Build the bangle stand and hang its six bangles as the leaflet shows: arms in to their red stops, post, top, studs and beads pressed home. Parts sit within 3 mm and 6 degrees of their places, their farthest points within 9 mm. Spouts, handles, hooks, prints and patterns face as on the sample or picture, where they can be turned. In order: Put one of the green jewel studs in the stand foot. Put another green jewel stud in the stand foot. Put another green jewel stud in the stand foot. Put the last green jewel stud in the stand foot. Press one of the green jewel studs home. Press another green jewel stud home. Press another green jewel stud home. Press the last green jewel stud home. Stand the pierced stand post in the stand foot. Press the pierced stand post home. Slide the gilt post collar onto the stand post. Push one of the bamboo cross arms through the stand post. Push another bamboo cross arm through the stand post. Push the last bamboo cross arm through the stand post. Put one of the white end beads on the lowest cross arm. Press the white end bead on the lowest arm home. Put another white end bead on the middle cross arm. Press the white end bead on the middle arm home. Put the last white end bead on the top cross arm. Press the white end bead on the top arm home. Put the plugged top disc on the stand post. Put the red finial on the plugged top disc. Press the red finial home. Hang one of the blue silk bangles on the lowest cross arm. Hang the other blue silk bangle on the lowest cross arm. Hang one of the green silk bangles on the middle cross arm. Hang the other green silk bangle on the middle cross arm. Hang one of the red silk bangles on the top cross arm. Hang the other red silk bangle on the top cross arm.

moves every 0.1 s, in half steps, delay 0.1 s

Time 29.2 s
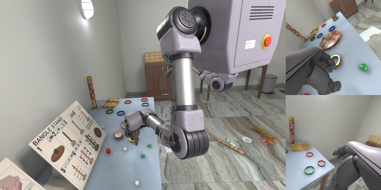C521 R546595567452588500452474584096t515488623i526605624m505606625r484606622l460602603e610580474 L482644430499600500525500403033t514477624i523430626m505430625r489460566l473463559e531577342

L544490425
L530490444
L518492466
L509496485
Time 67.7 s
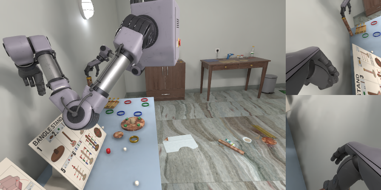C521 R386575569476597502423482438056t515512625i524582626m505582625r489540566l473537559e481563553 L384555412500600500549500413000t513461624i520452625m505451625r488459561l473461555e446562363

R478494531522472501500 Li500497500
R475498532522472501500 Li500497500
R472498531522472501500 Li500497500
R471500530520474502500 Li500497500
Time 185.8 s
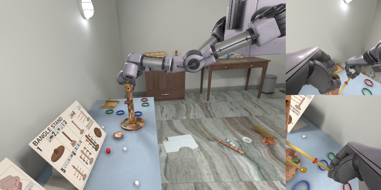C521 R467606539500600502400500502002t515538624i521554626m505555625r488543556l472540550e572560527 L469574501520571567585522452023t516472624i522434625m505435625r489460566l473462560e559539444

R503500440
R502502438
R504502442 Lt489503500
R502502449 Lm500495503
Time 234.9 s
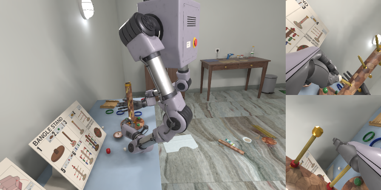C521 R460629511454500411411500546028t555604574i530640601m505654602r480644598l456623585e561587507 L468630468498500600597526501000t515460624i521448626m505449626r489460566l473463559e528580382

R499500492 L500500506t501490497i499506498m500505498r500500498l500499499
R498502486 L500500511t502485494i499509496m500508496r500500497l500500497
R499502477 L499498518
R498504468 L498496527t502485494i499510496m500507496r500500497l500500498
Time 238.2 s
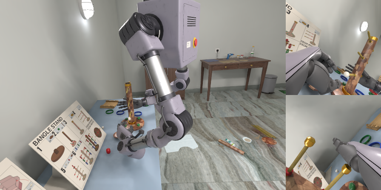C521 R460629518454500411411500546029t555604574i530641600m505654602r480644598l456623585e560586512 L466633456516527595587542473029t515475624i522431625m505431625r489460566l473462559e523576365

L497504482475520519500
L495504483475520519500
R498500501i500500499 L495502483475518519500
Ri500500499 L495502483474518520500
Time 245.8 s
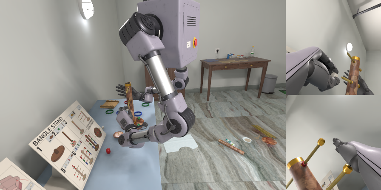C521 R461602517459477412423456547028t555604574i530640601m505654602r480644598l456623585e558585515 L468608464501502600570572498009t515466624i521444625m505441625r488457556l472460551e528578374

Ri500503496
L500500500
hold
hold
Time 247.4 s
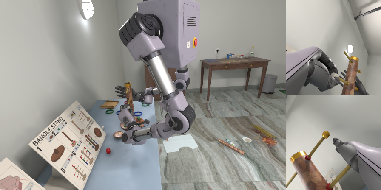C521 R461602511459477412423456547028t555604574i530640601m505654602r480644598l456623585e559586510 L469607470500499600570571500009t515466624i521444625m505441625r488457556l472460551e530579379

L498500512
Ri500499500 L499500513
Ri500503496
hold
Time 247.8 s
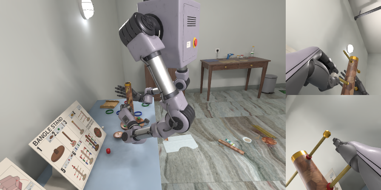C521 R461602512459478411423456546028t555604574i530639602m505654602r480644598l456623585e559586511 L469607472500500600570571500009t515466624i521445625m505442625r488457556l472460551e530579380

R500500494498502501500
hold
Ri500499500
Ri500503497 L499500503
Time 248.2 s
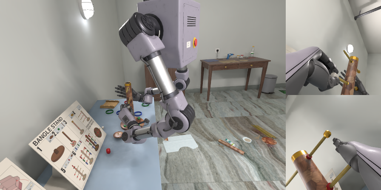C521 R461602512459478411423456547029t555604574i530641600m505654602r480644598l456623585e559586511 L469607472500500600570571500009t515466624i521445625m505442625r488457556l472460551e530579380

L499500498
L501500491
Ri500500499 L501500482
Ri500500499 L501500478
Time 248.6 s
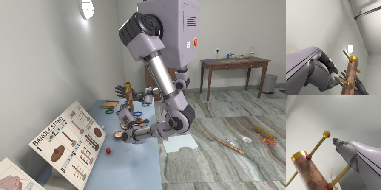C521 R461602511459477412423456547030t555604574i530642598m505654602r480644598l456623585e559586510 L469607470500500600570571500009t515466624i521444625m505441625r488457556l472460551e530578378

L500500474
Ri500503496 L500500478
L501500487
L501500493
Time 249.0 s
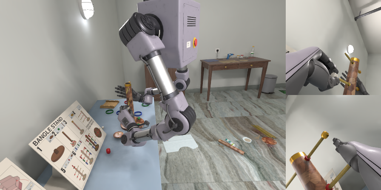C521 R460602511459477412424456547028t555604574i530640601m505654602r480644598l456623585e559586510 L469607465501500600570571500009t515466624i521444625m505441625r488457556l472460551e529578374

hold
hold
hold
R503500501 L499500503
R503498501 L498500505
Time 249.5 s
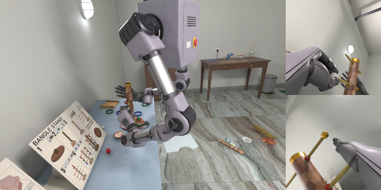C521 R461602511459477412424456547028t555604574i530640601m505654602r480644598l456623585e559586510 L469607465500500600570571500009t515466624i521444625m505441625r488457556l472460551e529578374

R502498499 L499500509
R500500496 L498500512
L497500514
R500500496 L497500514
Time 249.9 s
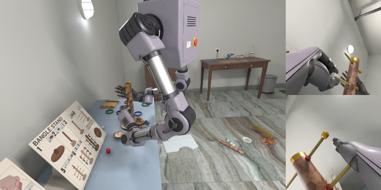C521 R461602511459477412424456547028t555604574i530640601m505654602r480644598l456623585e560586510 L469607467500500600570571500009t515466624i521444625m505441625r488457556l472460551e529578376

L498500516
L498500516
R500500500 L500500515
L501500513
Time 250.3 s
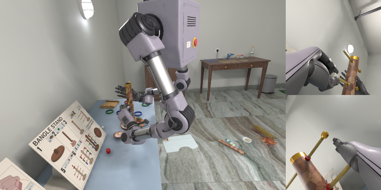C521 R461602511459477412424456547028t555604574i530640601m505654602r480644598l456623585e560586510 L468607471500499600570571500009t515466624i521444625m505441625r488457556l472460551e529579380

L499500509
L499500507
L500500504
Ri500499500
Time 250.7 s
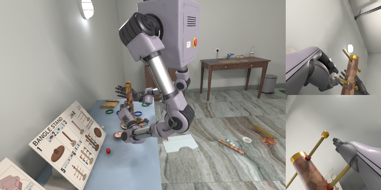C521 R461602511459477412424456547028t555604574i530640601m505654602r480644598l456623585e560586510 L468608472500500600570571500009t515466624i521444625m505441625r488457556l472460551e530579381

Ri500503496
hold
Lt502485495i499507497m500507497
Lt501495499i500502499m500503499
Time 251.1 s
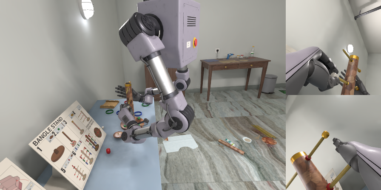C521 R461602511459477412424456547028t555604574i530640601m505654602r480644598l456623585e560586510 L468608472500500600570571500009t515466624i521444625m505441625r488457556l472460551e530579381

Lt500501500i500499500m500499500
Ri500499500
Ri500503496 Li500499500m500499500
Lt500500499i500499500m500499500
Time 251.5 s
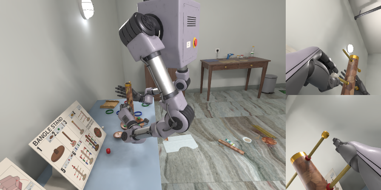C521 R461602511459477412424456547028t555604574i530639603m505654602r480644598l456623585e560586510 L468608472500500600570571500013t515469624i521443625m505440625r488457556l472460551e530579381

Lt500502500i500497500m500497500
Lt500504500i500497500m500496500
Lt500503500i500497500
Ri500499500 Lt500501500i500496500m500499500r500502505l500501504
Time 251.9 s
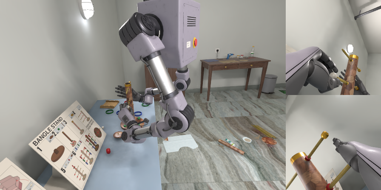C521 R461602511459477412424456547029t555604574i530640601m505654602r480644598l456623585e560586510 L468607472500500600570571500019t514471624i522440625m505436625r488457556l472460551e530579381

Ri500503496 Lt500499500r500501505l501502505
L500500494i500497500r500501505l500502507
L498500490r500501505
L497502482r500501505l500500503
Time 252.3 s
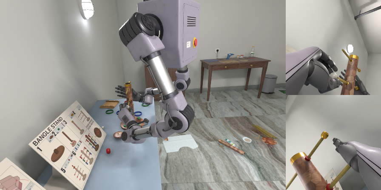C521 R461602511459477412424456547029t555604574i530640601m505654602r480644598l456623585e560586510 L468607471501500600570571500020t515471624i522436625m505436625r488459562l473463558e529579380

L498502479t500498500i500502500m500502500r500501504l500500502
Ri500499500 L499502481t500495500i500505500m500505500
Ri500503496 L498502486m500505500
Lt500495500i500505500m500505500
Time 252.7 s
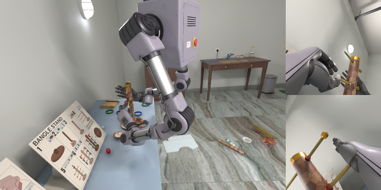C521 R461602511459477412424456547028t555604574i530639603m505654602r480644598l456623585e560586510 L468608468500500600570571500012t515467624i522440625m505440625r489460566l473463560e528579377

Lt500496500i500505500m500505500
Lt500496500i500505500m500505500
Ri500499500 Lt500496500i499506500m500505500
Ri500503497 Lt500496500i499505500m500505500
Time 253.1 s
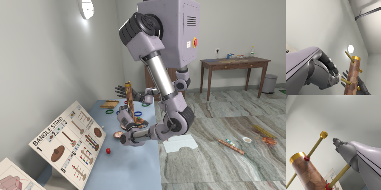C521 R461602511459477412424456547028t555604574i530640601m505654602r480644598l456623585e560586510 L468608467500500600570571500002t515462624i521445626m505446625r489460566l473463560e528579376

L499500503t500495500
L500500504t500498500m500501500
Ri500500499 L500500504t501492497i500506498m500504498r500500499l500500499
R500500494i500500499 L500500506t502485494i499509496m500508496r500500497l500500497
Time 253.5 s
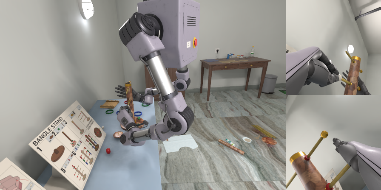C521 R461602511459477412424456547029t555604574i530642599m505654602r480644598l456623585e560586510 L468608468500500600570571500000t515459624i521448626m505449625r489460565l473463560e528579377

R499500487 L499500513t502482493i499510496m500509496
R498500479t498501500i500503496 L500500520t503482493i499510496m500508496r500500497
R496500471 L499500529t502488496i499509497m500505498r500500497l500500498
R497500467t500501500 L499498533t501494498i499506498m500502499l500500498
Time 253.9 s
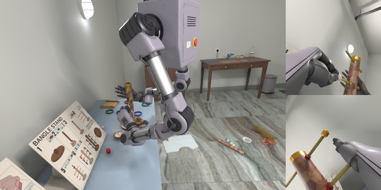C521 R461602510460478411423456546028t554604574i530640601m505654602r480644598l456623585e560586509 L468608469501500600571571500000t515457624i521448626m505452624r489460562l473463557e528579378

R497502462t499500500 L498498536r500499498l500499498
Rt500500501 Lr500499500
L496496536
R499500466 L497496534
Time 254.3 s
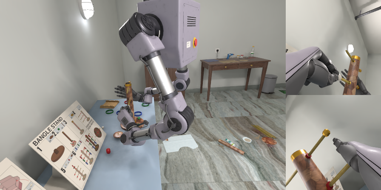C521 R461602510461480410422455544029t556603575i530640601m505654602r480644598l456623585e559586510 L468608469501500600571571499000t514458624i521449626m505452624r488459560l473462555e528579378

R498500468t499501500 L497496529
R498500475t499501499 L497498523
R499500481t498501499 L496498517
R501500487t497502500 L498498512
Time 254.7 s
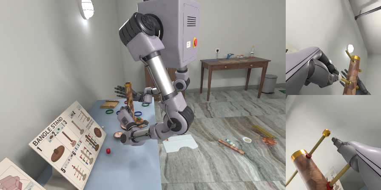C521 R461602510461480410422455544029t558603574i530640601m505654602r480644598l456623585e559586510 L468608469501500600571571499000t515458624i521449626m505452624r488458561l473462555e528579378

R501500493t498501500 L498498505r500501501l500500501
R500500496t498501500 L499498503
R498502496 L499498503i500504498
R501502497 Lt501492498i500505498
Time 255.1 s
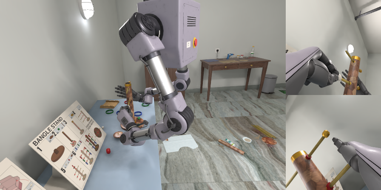C521 R461602510460478411423456546028t556604574i530640601m505654602r480644598l456623585e560586510 L468608468501500600570571500000t514458624i521449626m505452624r489459561l473462555e528579377

L501500502t502491497r500499499l500500499
Lt502490497i499506498m500503498
R498500496 Lt502489496i499507497m500504498r500499498
Rt500500501 Lt502488496i499508497l500499499
Lt502487495m500505497r500500498l500499499
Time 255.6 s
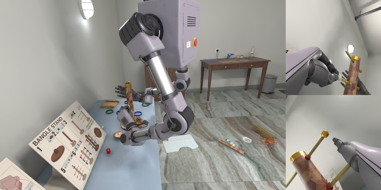C521 R461602510459477412423456547028t556604574i530640601m505654602r480644598l456623585e560586510 L468608468501500600570571500000t515457624i521448626m505451625r488458559l473461554e528579377

R498500494t498500501 L502500504t502486495i499509497m500506497l500499498
Rt497501500i500499500 Lt502485494i499510496r500500498
Rt499500500i500503496 Lt502489496i499509497m500505498
L500500504t501494498i500505498m500502499r500500501l500500501
Rt501500500 Lt501496498i500504498m500501499r500500502l500501502
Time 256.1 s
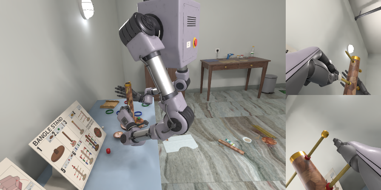C521 R461602510459477412423456547027t554604575i530639602m505654602r480644598l456623585e560586510 L468608468501500600570571500000t515457624i521449626m505452625r488458558l472460552e528579377

Lr500501503l500501503
R500500500t501500499 L500500500t501491497i500506497m500503498
R500500506i500499500 L500500496l500500501
R501500517i500503496 L497500484t501495498i500503499m500500499r500500502l500500501
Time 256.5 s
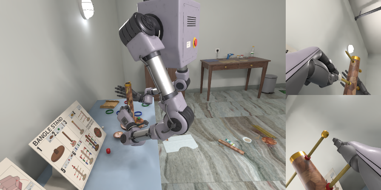C521 R461602511459477412423456547028t555604574i530640601m505654602r480644598l456623585e560586510 L468608468501500600570571500000t515458624i521449625m505451624r489459560l473461555e528579377

R499500529 L492496471497500499500t501499500i500500499m500498501r500500504l500501503
R499500529 L474486470493498499500t500506501i501494500m500492501r500501505l500501504
R500500522 L454474478486498497500t500510501i501490500m500489501
R501500513 L431462490479498496500t500513500i501489500m500487500
